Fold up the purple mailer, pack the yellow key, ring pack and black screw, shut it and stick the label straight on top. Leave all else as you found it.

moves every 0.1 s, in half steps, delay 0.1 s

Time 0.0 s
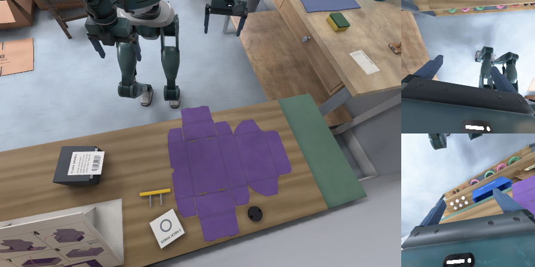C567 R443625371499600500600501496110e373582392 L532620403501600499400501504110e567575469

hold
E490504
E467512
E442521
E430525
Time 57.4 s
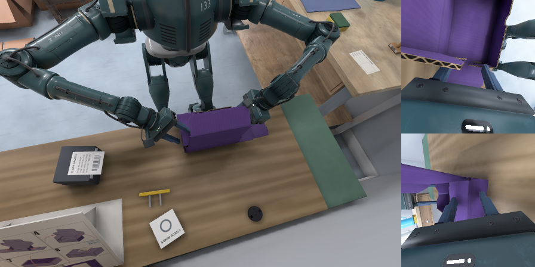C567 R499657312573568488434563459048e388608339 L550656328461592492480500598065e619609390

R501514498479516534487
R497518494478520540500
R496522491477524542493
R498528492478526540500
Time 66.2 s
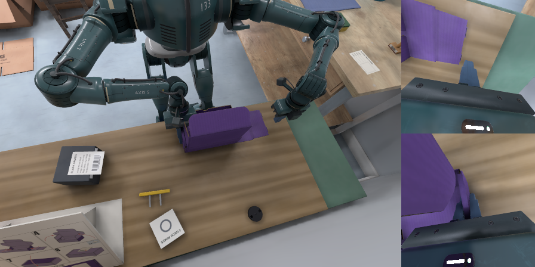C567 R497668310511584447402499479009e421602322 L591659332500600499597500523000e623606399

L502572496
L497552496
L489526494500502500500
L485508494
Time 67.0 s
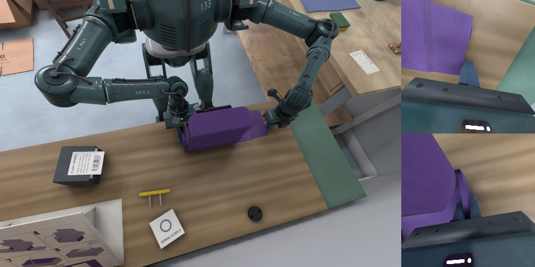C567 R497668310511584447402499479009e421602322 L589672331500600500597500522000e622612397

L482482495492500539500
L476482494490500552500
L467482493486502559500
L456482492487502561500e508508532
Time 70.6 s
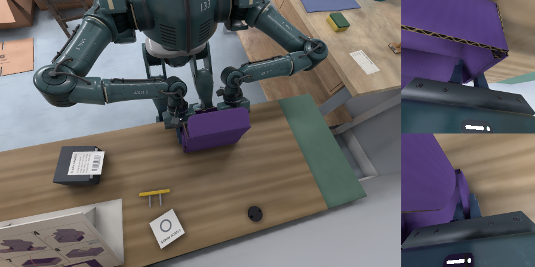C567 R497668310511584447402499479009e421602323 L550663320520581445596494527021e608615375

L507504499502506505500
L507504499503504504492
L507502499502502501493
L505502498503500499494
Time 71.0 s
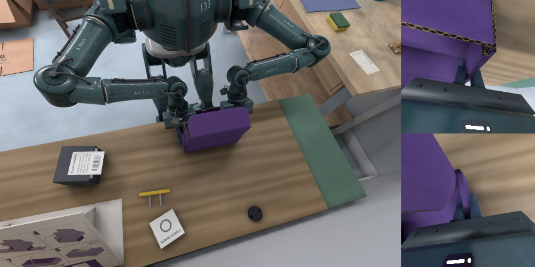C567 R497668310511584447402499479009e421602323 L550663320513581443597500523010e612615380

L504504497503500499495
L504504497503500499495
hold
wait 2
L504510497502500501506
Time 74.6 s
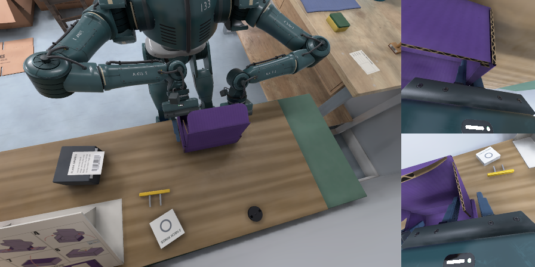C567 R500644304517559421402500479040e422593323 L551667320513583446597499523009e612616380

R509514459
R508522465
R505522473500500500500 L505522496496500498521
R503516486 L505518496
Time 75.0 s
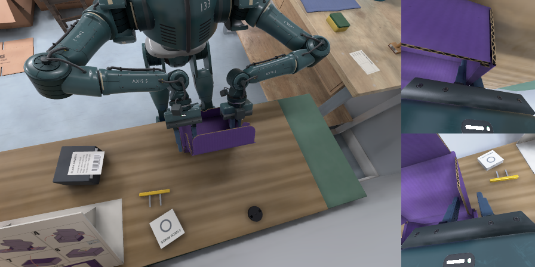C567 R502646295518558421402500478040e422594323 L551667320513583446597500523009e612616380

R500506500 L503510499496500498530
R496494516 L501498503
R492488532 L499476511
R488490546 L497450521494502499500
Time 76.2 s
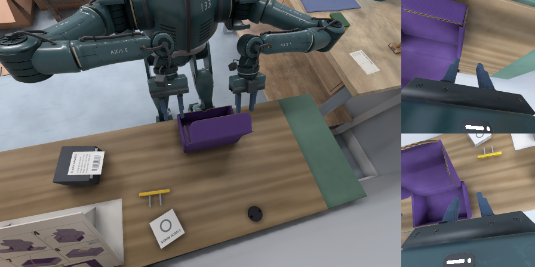C567 R490635319514578439402500478040e409585329 L555643332514583445597499522040e619603390

R493500501 L506500501502500501500
hold
hold
hold
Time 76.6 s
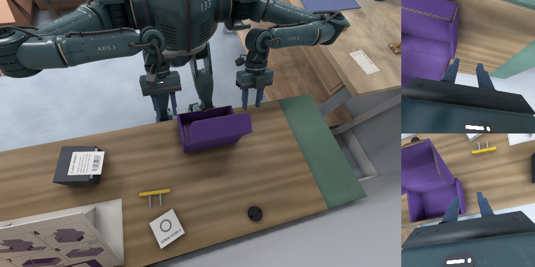C567 R484633320512583445402500478040e405585331 L560640335513584447597499522040e621603394

hold
hold
R499500502
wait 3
R489514462507510492496 L532510467498490508535
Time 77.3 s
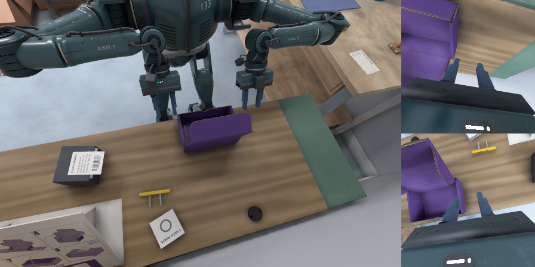C567 R484633321512583445402500478040e405585331 L560640335513584447597499522040e621603394

R476526427513522484500 L557520433495476518500
R472528423521536478500 L551522419491456536500
R476522432527548471500 L530516416487438552500
R479522438530554471500 L517512416487430561500
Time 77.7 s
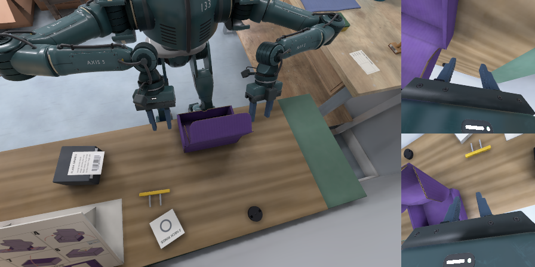C567 R480637309513587452401512494036e398591333 L569643323511584446591514540060e622606397

R478522440531554473500 L510510412489428562500
R476522439531554476500e497512501 L506510410490428563500e483522465
R477522437532556479500 L502510410492428564500e478522461
R478520440530558482500 L498508412494430565500e475526459
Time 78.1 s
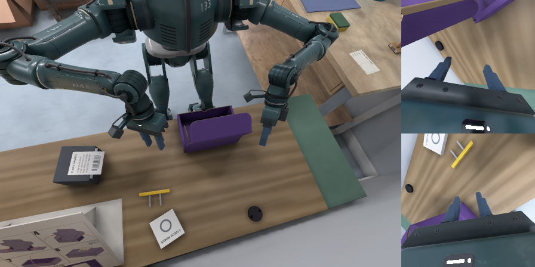C567 R475642295515593468412527539036e396596334 L572646305502582442543551574075e619612392

R478522440529558484500 L494508410496430566500e471526457
R478520440530558487500 L492508411497430567500e466526454
R478520440532558488500 L490506410499432568500e459530450
R478520440532558492500 L487506411501434569500e454530450
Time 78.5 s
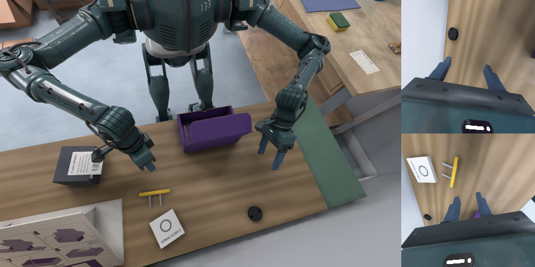C567 R471647284515597482437524574036e399598332 L571648288495579439482559578075e613617382

R477522437531556494500 L485506410504434568500
R474524427524546497500 L483504411505434569500
R473524424516532500500 L480504412506438567500
R482514449507516499500 L474504406506454551500
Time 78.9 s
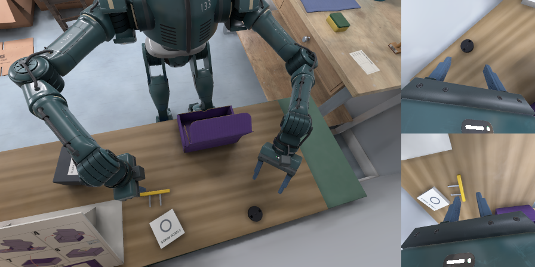C567 R466651270517599499476505597036e409601326 L569649268486575436422532554075e602623371

L470504406503472531500
L476500436499486515500
L490498476
R501500498
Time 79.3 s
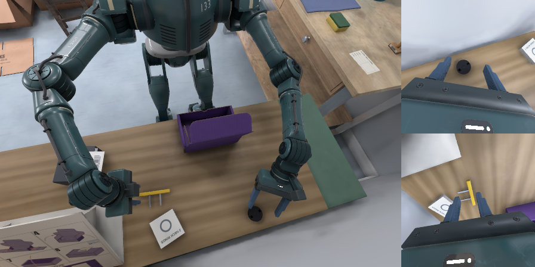C567 R463654262518598503486500599036e415602324 L563651248481572434404500528075e585622358

L498498499500500500500
hold
hold
R510546508 L502546488
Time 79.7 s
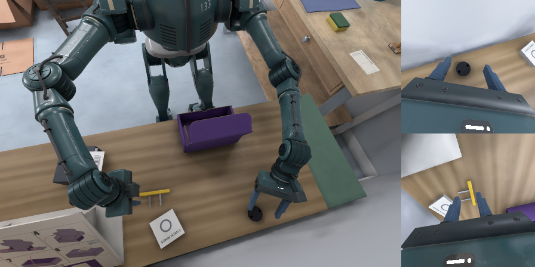C567 R463654261517598502486500599036e415602324 L563651248481572433404500528075e584622358

R517590511 L503590479
R511594508e504538497 L502594483
R505564503500500500464e505522498 L501566494500500500460
R502532501 L502532501498500499460
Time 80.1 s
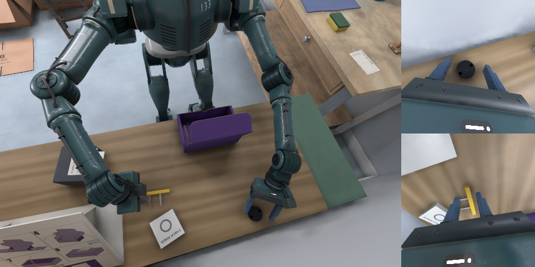C567 R465668263517598502486500599036e415609324 L564665245481572434404500528075e578626356

R500512500 L500512500500500500460
L501498498500500500460
L498500499500500500460
L500502500500500500490
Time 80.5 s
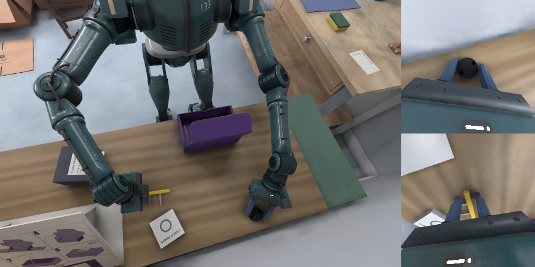C567 R465672263517598502486500599028e415610324 L564669245481572433404500528048e577628356

L502500501500500500490
L503500499500500500490
R498500499 L501498498
R498488499 L498486499
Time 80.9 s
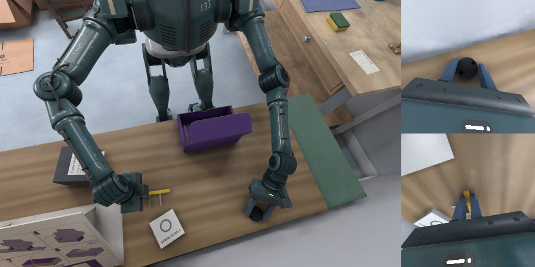C567 R465672263517598502486500599011e415610324 L564669245481572433404500528047e577628356

R497468501 L499466502
R497426510500502500500 L504432509503498499500e528466504
R494398524500508500500 L511406522504496500500e542460507
R484412558502524501500 L526420553509492500500e567476528
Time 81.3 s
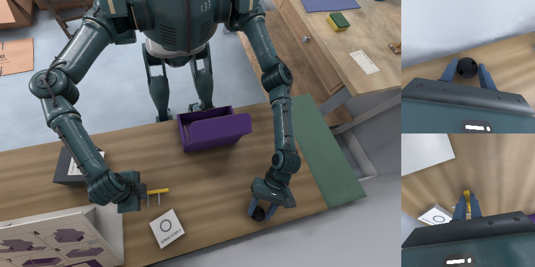C567 R465665264517599502487500599011e413606325 L564662245481572433404500527047e580625357

R476446589504540505500 L539454583515486501500
R483468609504548505500 L544476604519482503500
R495476621503552504500 L542484614519482503500
R509482626504554502500e447486539 L538490619518482501500
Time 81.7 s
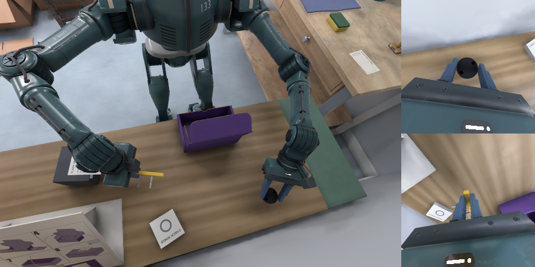C567 R461650281515599498513500599011e398600332 L571648262487578439402497517047e597622366

R518484626504554502500e466482529 L528494623519480499500
R529484626504554502500e481482517 L519494624521480500500
R538484621502554501500e498482504 L511490625518480501500
R547484617502554501500e518476487 L502486625518480501500
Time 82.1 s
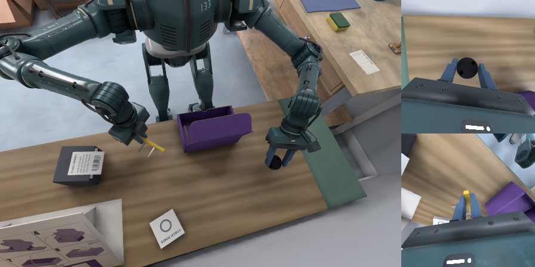C567 R465646308511599492552501586011e389596339 L578646288496585448400496502047e611621381

R556486615502554501500e540470472 L495484625519478499500
R567486607501554498500e570462461 L489484624517478498500
R578486600499554497500 L486484625515480497500
R594490579499554497500 L487486623513484498500
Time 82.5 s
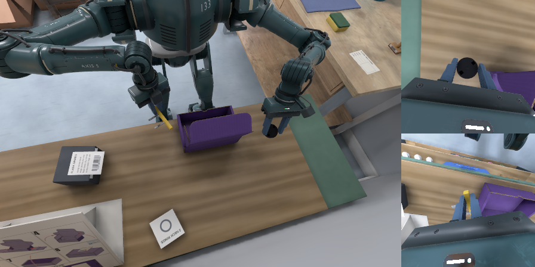C567 R476643332507599487582501558011e398590334 L576642315504590457401498485047e619618392

R607498550497554496500 L487490619e522480555
R609510501497538496500 L492496582504496500500e517484544
R597520453499518497500 L496500532
R560520449
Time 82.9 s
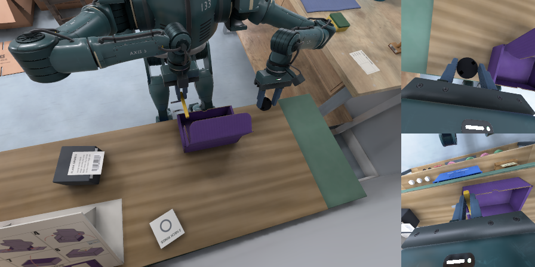C567 R498642342503598483597501525011e426582325 L574639339509592462403500477047e624615403

R523510474
hold
hold
R505536478
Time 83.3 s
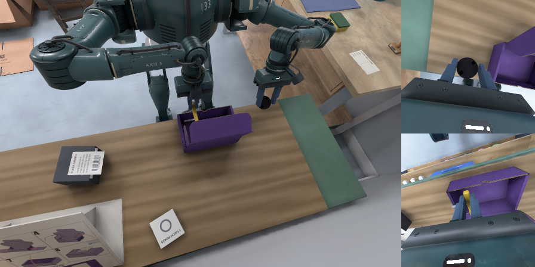C567 R506644336504598483598500522011e432584324 L574639339509593463403500477047e624615403

R511574458
R508596468e513550489
R504598489e514544492
R501584498
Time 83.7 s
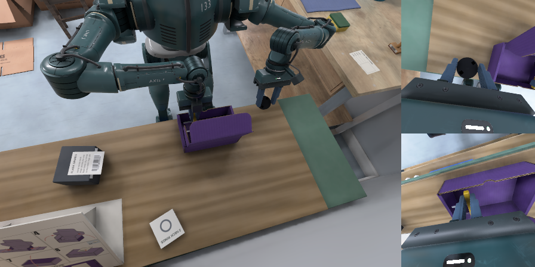C567 R507658330503599483598500522011e434591322 L574640339509593463403500477047e624615403

R500562500498500499513
R500532500
hold
R498504499
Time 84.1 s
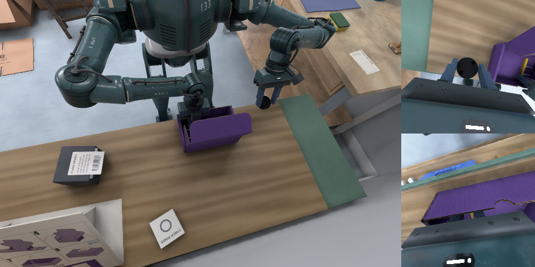C567 R507671330504598483597500522023e435598321 L574639339509593463403500477047e624615403

R498502499
R498490499
R497474501
R498456504
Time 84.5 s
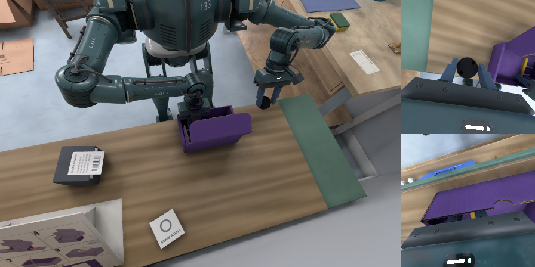C567 R507671329504598483597500522024e435598321 L574640339509593463403500477047e624615403

R497444510
R496426520
R489414528e487448511
R462418523500498500500
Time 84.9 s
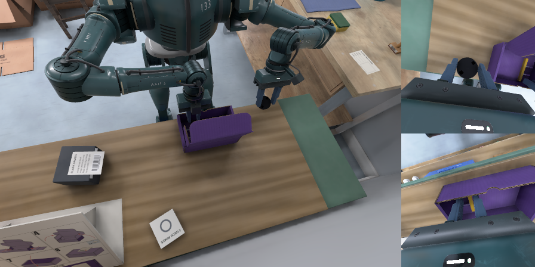C567 R507658332504598482597500522024e433592322 L574640339509593463403500477047e624615403

R434436507500496500500
R415466465496494498500
R407492424493490496540
R411510401493486496540
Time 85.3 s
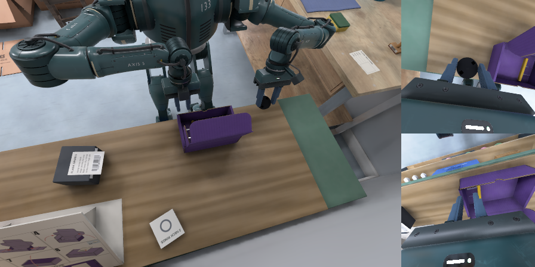C567 R497645334505598482597499525024e418585326 L574640339509593463403500477047e624615403

R421516391491486495540e407530540
R439518382490488497540e438524530
R456516373490488497540e469524515
R477516367489488496540e496518500
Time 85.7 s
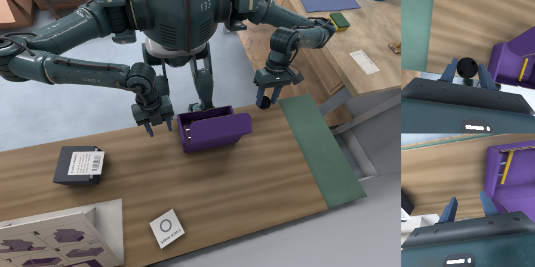C567 R478647312511597477594498534052e397592334 L574639339509593463403500477047e624615403

R496514366489488496540
R511510363488488498535
R523510362488488498500
R529510363489488496500e570514463
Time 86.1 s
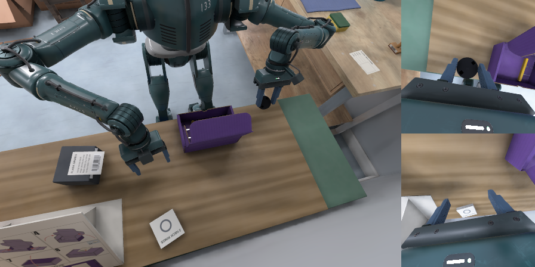C567 R474650279516594471590498544093e400596331 L574640339509593463403500477047e624615403

R532508367489488496500e582516463
R529506384490492497500e587516466
R529508397494496499500e595516472
R526506416
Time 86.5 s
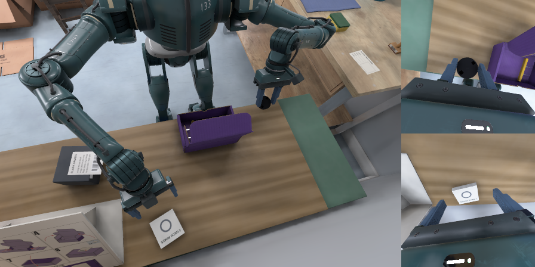C567 R480652251521592467586499551110e417600324 L574640339509593463403500477047e624615403

R518502455
hold
hold
R503500499
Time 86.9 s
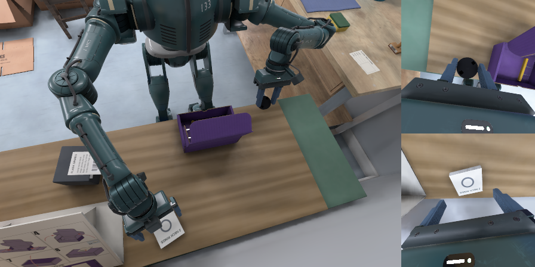C567 R483653240521592466586500552110e430602321 L574640339509593463403500477047e624615403

hold
R506514497
R517556482
R522588473498502499500
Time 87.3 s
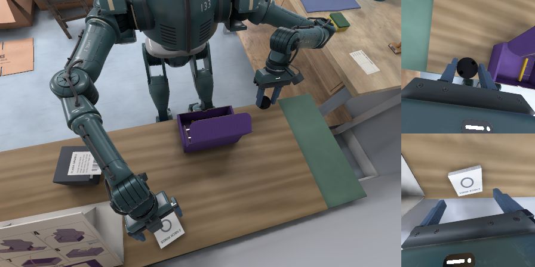C567 R484656239521591465586500552110e431603321 L574639339509593463403500477047e624615403

R517586482
R506560494500502500460
R501530498500502500460
R501508498499500502460
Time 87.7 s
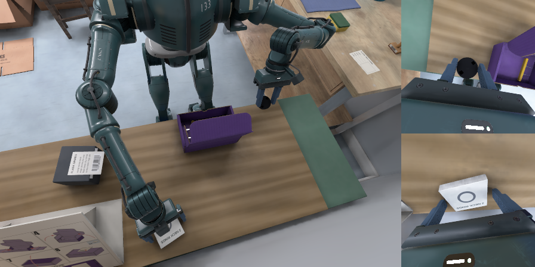C567 R486672236521591465586500550102e440612321 L574640339509593463403500477047e624615403

R502502501500500500460
R502500501500500500460
R500500500500500500490
R500496500500500500490 L508500502
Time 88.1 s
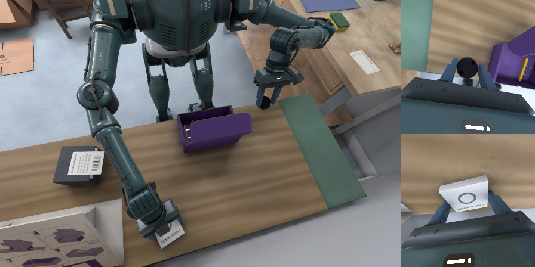C567 R486672236520591465586500551083e440613321 L574640339509593463403500477047e624615403

R500484500500500500490 L528498506
R500458504500500500490 L538498509
R499418515e462448498 L526500507
R496398532
